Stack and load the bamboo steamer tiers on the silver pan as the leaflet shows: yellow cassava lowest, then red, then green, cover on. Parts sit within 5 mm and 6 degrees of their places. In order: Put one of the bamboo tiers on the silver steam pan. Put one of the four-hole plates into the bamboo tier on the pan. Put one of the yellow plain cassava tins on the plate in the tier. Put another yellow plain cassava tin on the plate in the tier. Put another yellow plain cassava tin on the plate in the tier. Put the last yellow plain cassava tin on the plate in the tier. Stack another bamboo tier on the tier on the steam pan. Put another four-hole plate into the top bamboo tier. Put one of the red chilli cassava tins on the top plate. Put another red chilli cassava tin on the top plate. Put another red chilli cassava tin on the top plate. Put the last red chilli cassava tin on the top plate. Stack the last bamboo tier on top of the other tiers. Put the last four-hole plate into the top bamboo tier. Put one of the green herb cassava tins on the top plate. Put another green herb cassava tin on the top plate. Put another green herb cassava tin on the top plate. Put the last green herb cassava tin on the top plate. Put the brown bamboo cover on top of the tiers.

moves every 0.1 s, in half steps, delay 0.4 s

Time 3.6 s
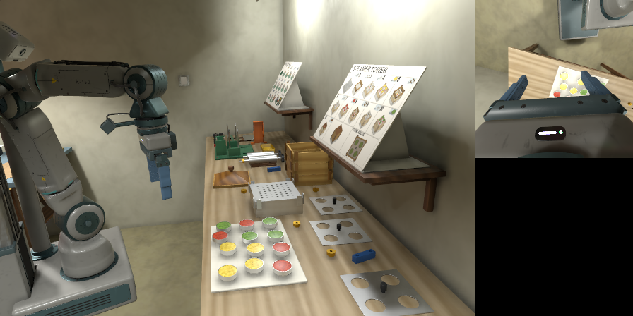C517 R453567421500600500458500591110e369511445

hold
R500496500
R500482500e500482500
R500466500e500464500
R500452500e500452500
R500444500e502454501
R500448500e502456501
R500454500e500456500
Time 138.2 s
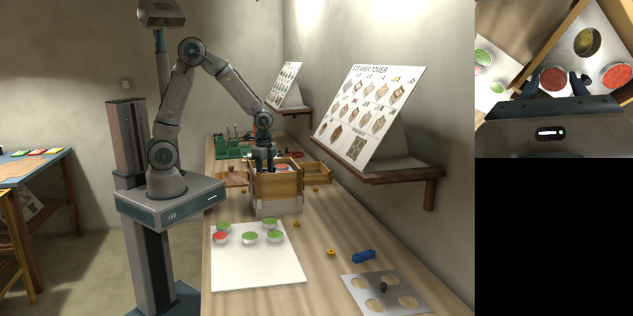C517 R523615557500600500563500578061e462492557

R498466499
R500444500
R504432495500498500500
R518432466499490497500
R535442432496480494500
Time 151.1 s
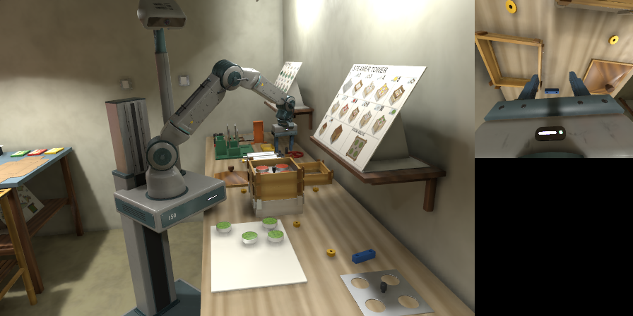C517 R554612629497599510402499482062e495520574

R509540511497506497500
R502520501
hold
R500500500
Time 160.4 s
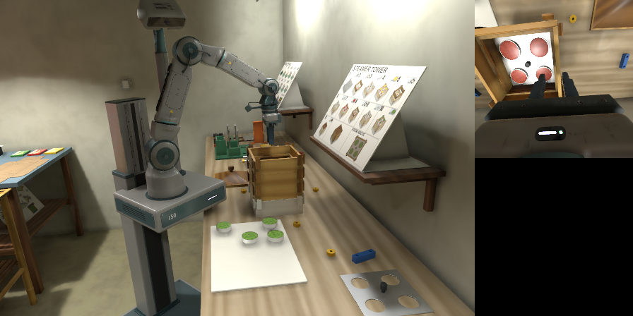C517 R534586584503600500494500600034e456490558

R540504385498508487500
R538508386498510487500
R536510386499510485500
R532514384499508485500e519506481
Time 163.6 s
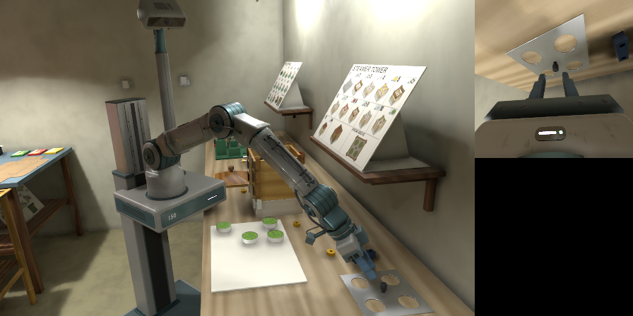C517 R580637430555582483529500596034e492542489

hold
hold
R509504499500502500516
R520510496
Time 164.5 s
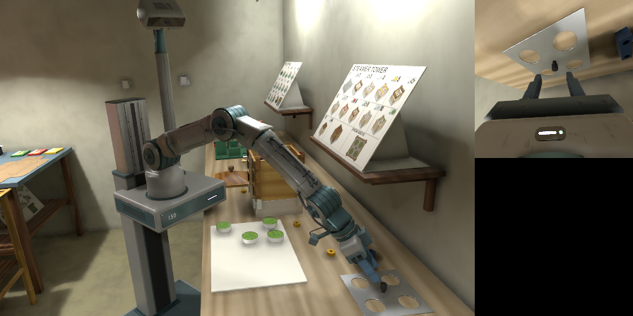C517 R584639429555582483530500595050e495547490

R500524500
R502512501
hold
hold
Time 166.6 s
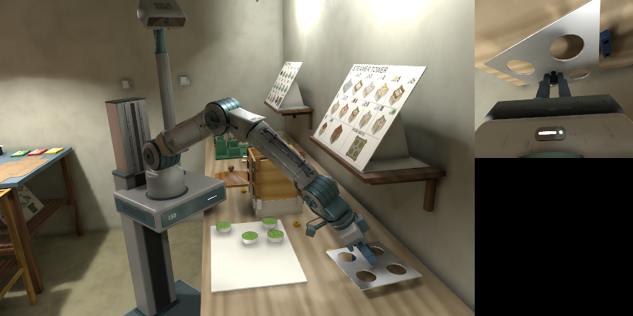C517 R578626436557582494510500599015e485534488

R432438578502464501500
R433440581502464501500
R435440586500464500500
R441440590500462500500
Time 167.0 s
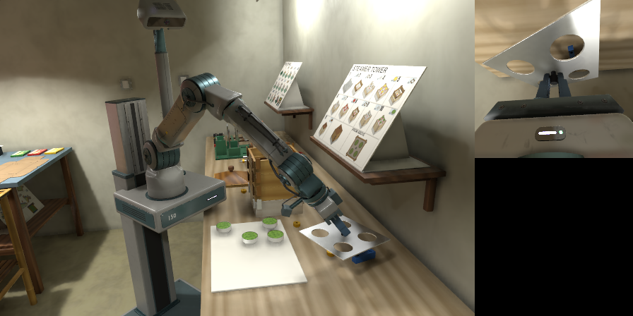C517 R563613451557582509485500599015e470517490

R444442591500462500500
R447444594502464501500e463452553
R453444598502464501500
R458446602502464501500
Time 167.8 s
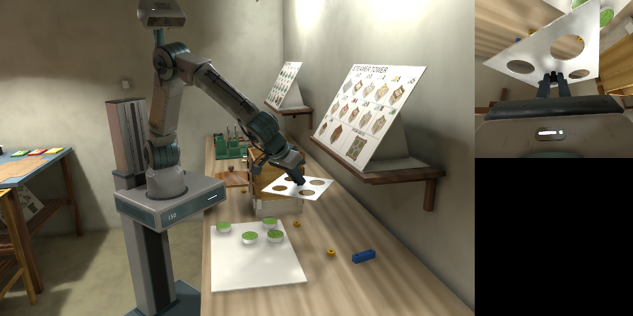C517 R541590488546582535439500579015e451496508

R483468614502468501500
R488472618500470500500
R492478618500472500500
R494484618500474500500
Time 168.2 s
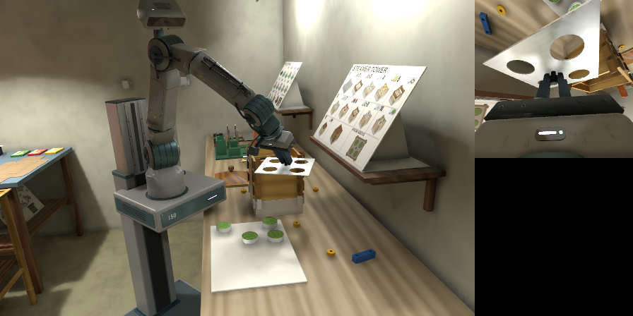C517 R535581510536582545422500563015e446491520

R497490617502476501500
R497496615502480501500
R497504615500484500500
R497512615500486500500
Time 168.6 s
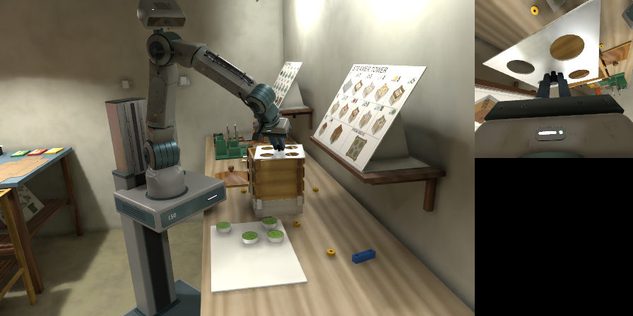C517 R534577534526582551411500546015e445488529

R498518607500488500500
R499534580502492501500
R499544548
R499542521
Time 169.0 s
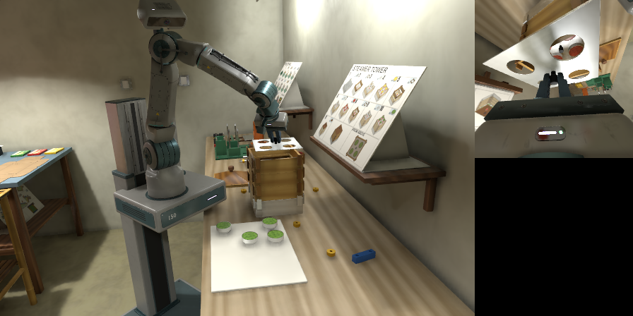C517 R534578557519582554406500535015e445487534

R498532506
R498518499
hold
hold
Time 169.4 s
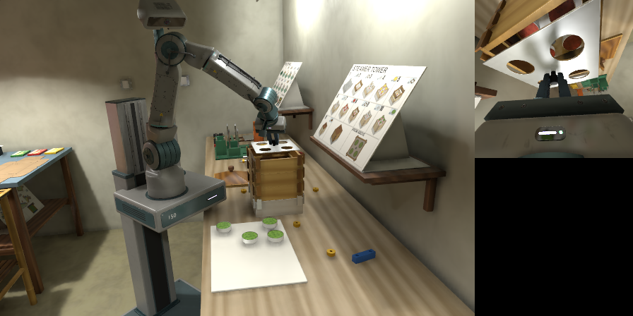C517 R534586569517582555405499531015e451489532

hold
hold
hold
hold
R499500502
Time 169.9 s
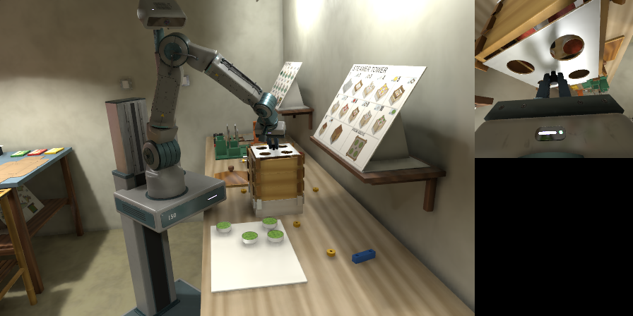C517 R533588569517582555405499531015e452489531

R499506502501500498500
R499516502
R500528500
R500538500
R498542499
R498536499
R498524499
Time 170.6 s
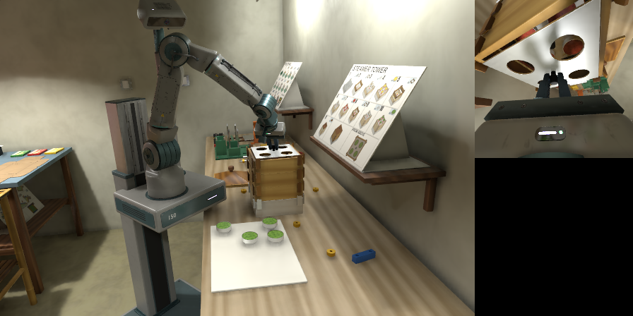C517 R533590570518581555405500531015e453490530

R498512499
R498504499
hold
hold
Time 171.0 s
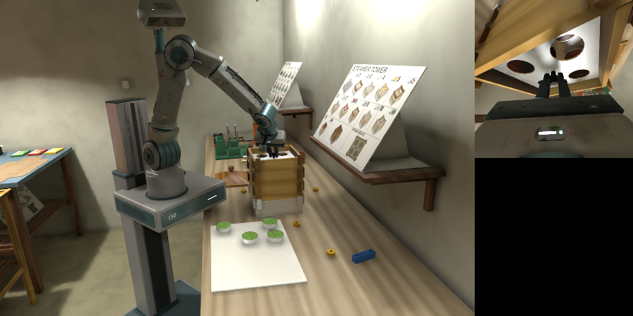C517 R533598570518581555405500531015e458492526

R500502500500500500540
R500502500500500500540
R500502500500500500537
hold
hold
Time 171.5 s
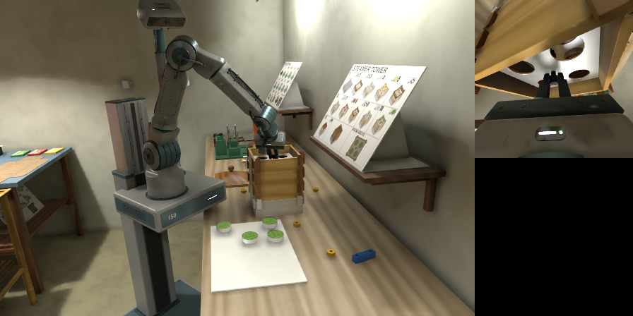C517 R533599570518581555405500531015e458492526

hold
hold
hold
R500484500
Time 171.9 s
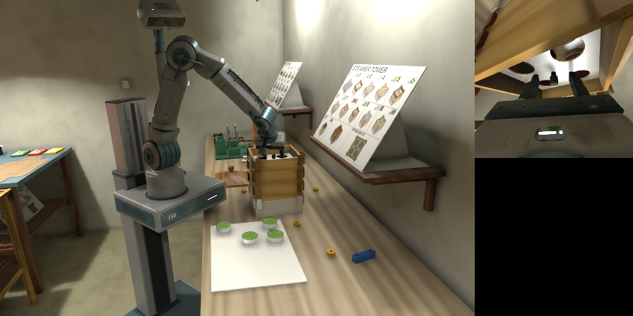C517 R533599570518581555405500531060e458493526

R500464500
R501442498
R506430489497500501500
R522430459491500503500
R535442427484502505500
R536464398478504508500
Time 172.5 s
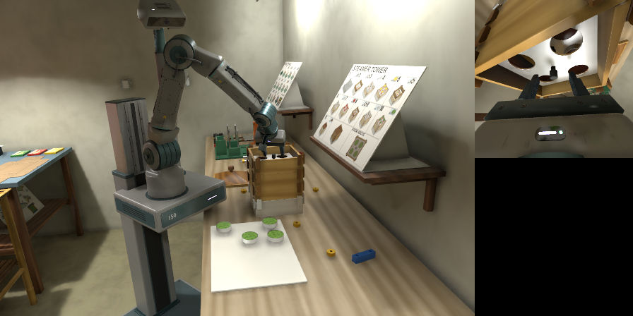C517 R533593570518581555405500531060e454490529

R525486386476506509500
R501508382472506509500
R479526387472506509500
R455546401474504508500
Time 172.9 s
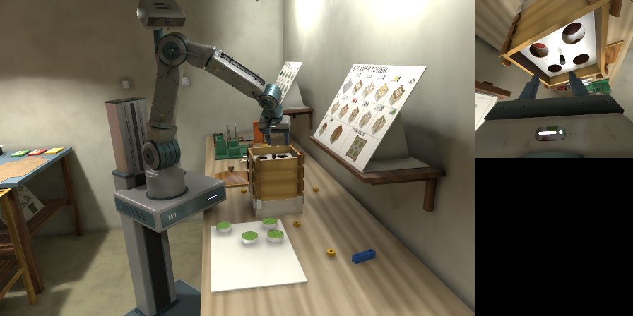C517 R539581557516587547405500533060e451489531

R444564416476504509500
R444580435479502506500
R449592451484502505500
R459604465490502505500
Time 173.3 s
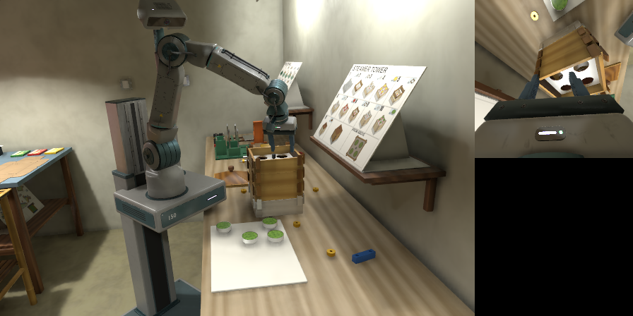C517 R535586534511595529407500536060e451489529

R472612478492502504500
R483616488
R491614495
R495604496498500499500
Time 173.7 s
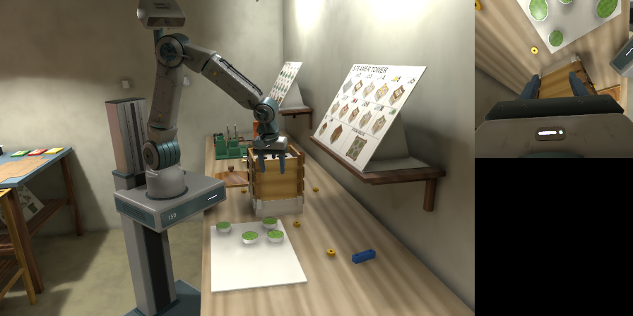C517 R525604523508598518407500538060e453491526

R498592499
R500566500
R500542500
R499520497
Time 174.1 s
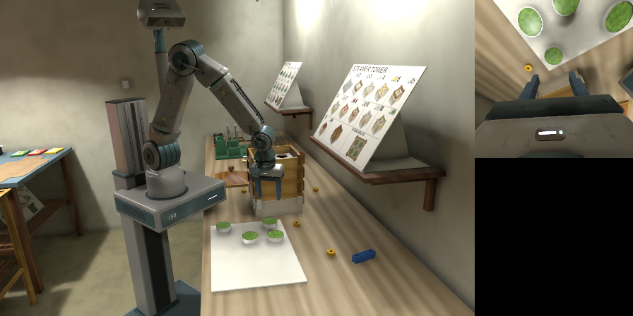C517 R522627522507598517407500538060e466499516

hold
hold
hold
hold
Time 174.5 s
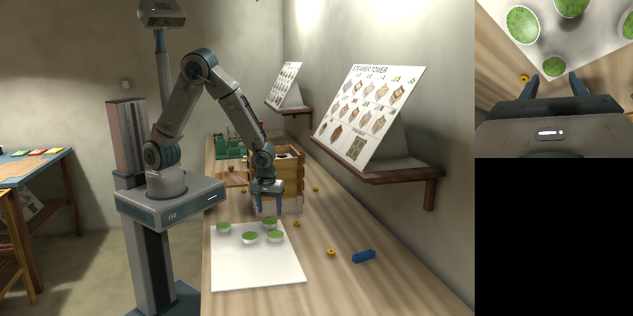C517 R522637522507598516407500538060e473504513

R500510500500500500516
R500522500499502502500
R500536500
R500542500
R498536499
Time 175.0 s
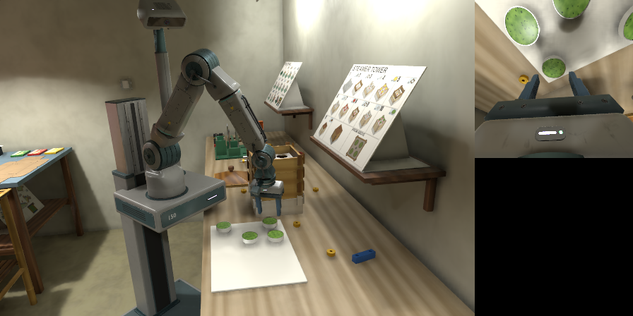C517 R522638522507598516407501538068e473504513

R500526500
R500512500
hold
hold
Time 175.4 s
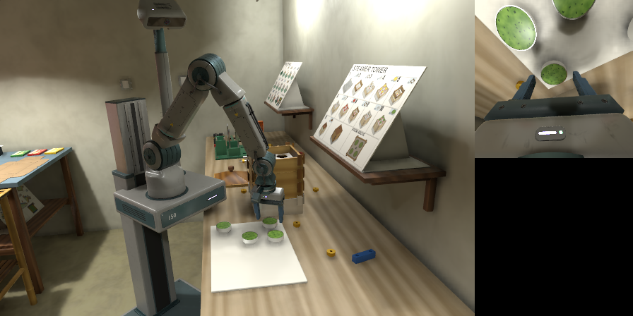C517 R522645521506599516408500539076e479509511

hold
R500500500500500500460
R500500500500500500460
R500500500500500500460
R500500500500500500490
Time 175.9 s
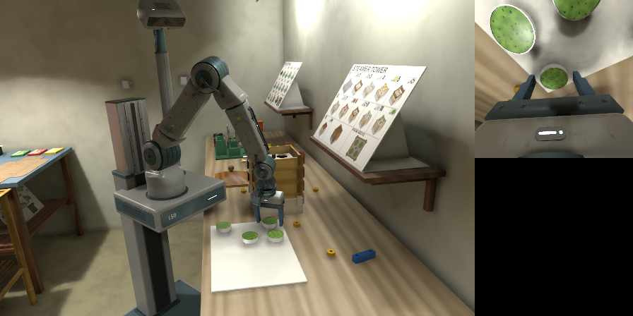C517 R522647521506599516408500539076e480510510

R500498500500500500490
R500484500500500500490
R500466500
R497438501
R499414502
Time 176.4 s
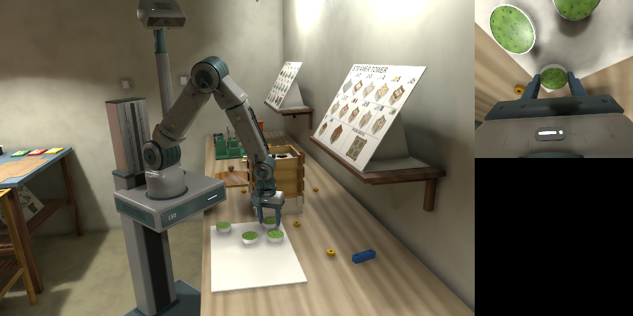C517 R522647521506599516408500539054e480510510

R500394500
R502386501
R505382504
R508382507
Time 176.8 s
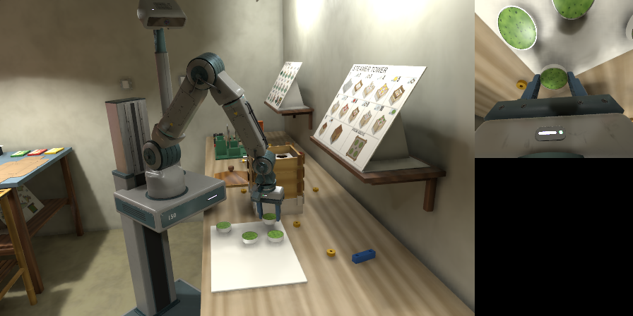C517 R522638522507599516408500539054e472503514

R515382511
R522384516502502501500
R534390526502504501500
R543400535502506501500
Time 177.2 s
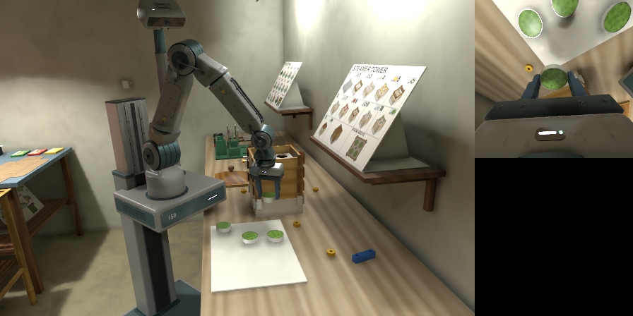C517 R523615522507599515408500539054e457493523

R555414550500508500500
R563426565500508500500
R563444582500510500500
R558462593500512500500
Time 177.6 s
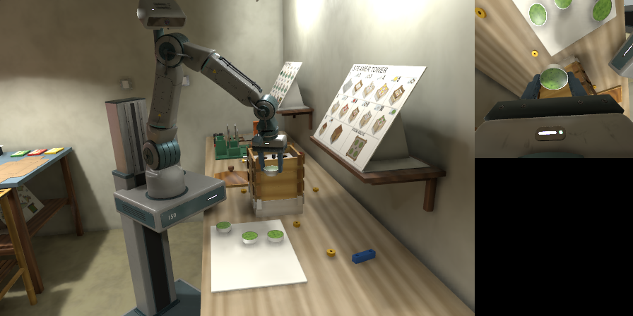C517 R528591526507599516409500541054e450489531

R546480604500514500500
R532490612500514500500
R514502616501512498500
R499514616503512499500
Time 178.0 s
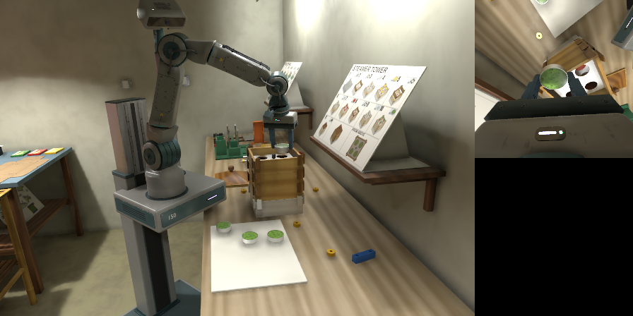C517 R540578540508599515412500547054e454490534

R487528609502512501500
R480540599500510500500
R482556568500506500500
R489564534
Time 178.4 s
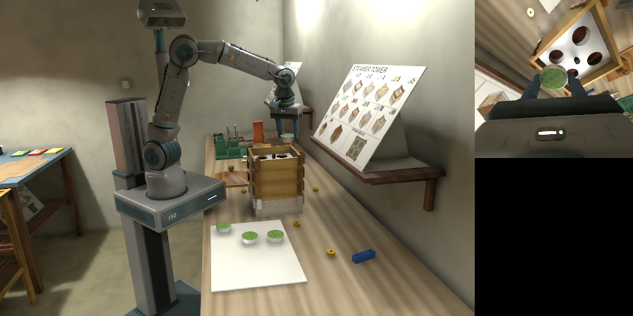C517 R546576563509599514416500555054e459491539

R496554507
R499536502
R498518499
hold
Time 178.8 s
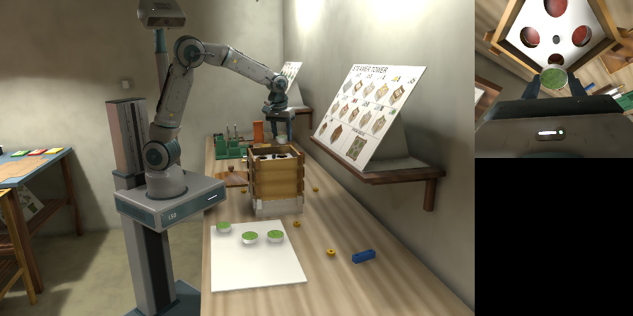C517 R543586580510599513420500560054e463492542

hold
hold
hold
hold
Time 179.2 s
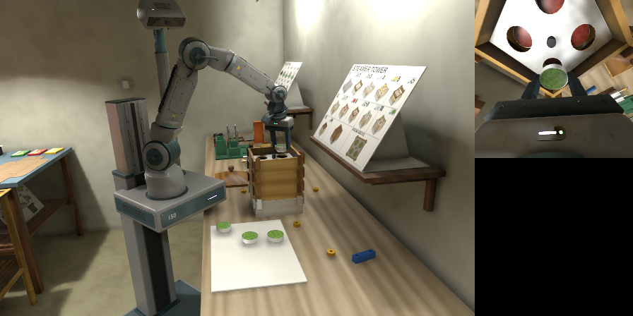C517 R543593581510599514420499560054e466493542

hold
R500510500
R501522498
R501532498
R499532497501502498500
R498526499
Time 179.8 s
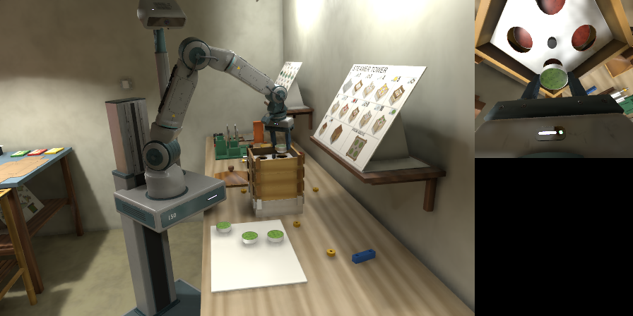C517 R543593580510599514420500560054e466493542

R500518500
hold
hold
hold
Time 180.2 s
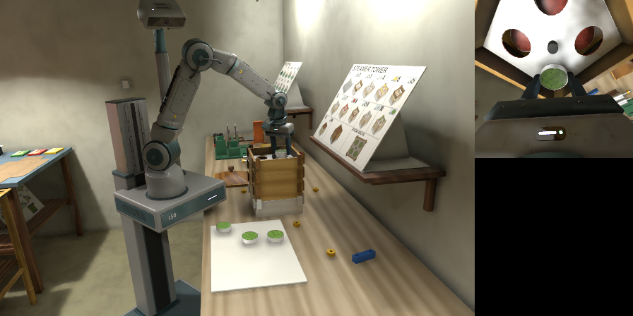C517 R543599580511598514420500560054e468494542

R498500499500500500510
R498500499500500500507
hold
hold
hold
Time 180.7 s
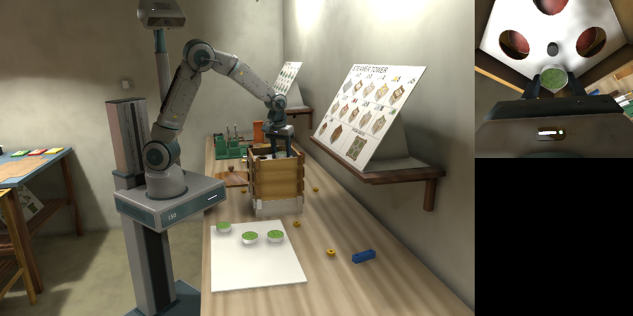C517 R543600580511598514420500560054e469495542

hold
R500484500
R500466500
R500446500
R501434498
R505418485500502500500
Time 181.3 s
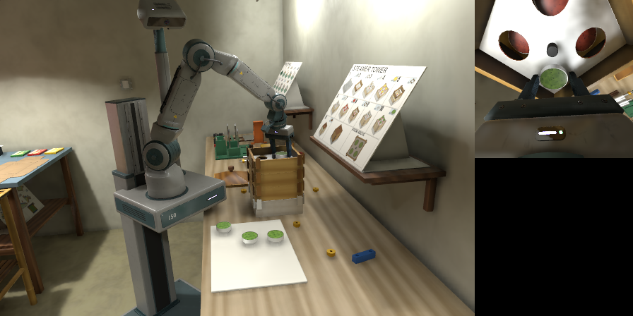C517 R543600580511598514420500560061e468494542

R509410465499504502500
R515422435499508502500
R522448410500514500500
R521476393500516500500
